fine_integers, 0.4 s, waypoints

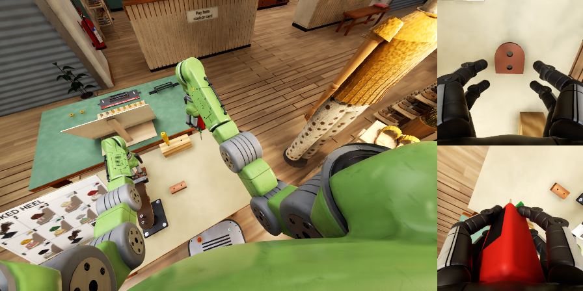R 572 -62 331, 0 0 -100, -68 73 0, 20, tips 20 -18 146, 18 18 145, -18 17 145, -18 -18 145. L 575 331 53, -1 0 -100, 98 19 0, 68, tips 19 42 146, 18 -42 147, -18 -42 146, -18 42 147. Base. Camera 102 -19 857, 52 -16 -84, -28 -96 0
57167,-6187,33091,11548,-29196,-4,1985,1971,-1782,14559,1842,1803,14526,-1842,1699,14507,-1842,-1790,14546,57502,33102,5275,-19988,-24172,29,6813,1860,4199,14644,1842,-4214,14690,-1842,-4193,14618,-1842,4232,14696,0,0,0

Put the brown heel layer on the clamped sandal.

57171,-6197,33178,11548,-29197,-7,497,1851,397,13570,1842,-1491,12828,-1842,-1494,12811,-1842,1415,12928,57428,33158,1301,-19990,-24178,27,6818,1860,4214,14645,1842,-4150,14644,-1842,-4234,14631,-1842,4191,14620,0,0,-1
